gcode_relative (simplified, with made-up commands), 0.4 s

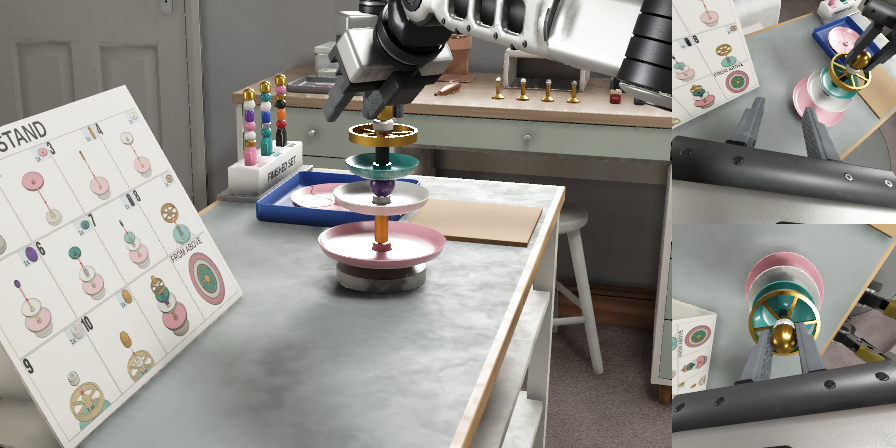R 557 -105 230, 0 0 -100, -88 -48 0, 27. L 558 92 270, 50 -58 -64, -75 -66 0, 44. Base. Camera 352 1195 484, 19 -94 -30, -98 -20 0

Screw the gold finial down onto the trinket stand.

T1 G91 G1 X0.2 Y-0.1 Z-0.2 A0.1 B0.1 C-45.4 S21.4
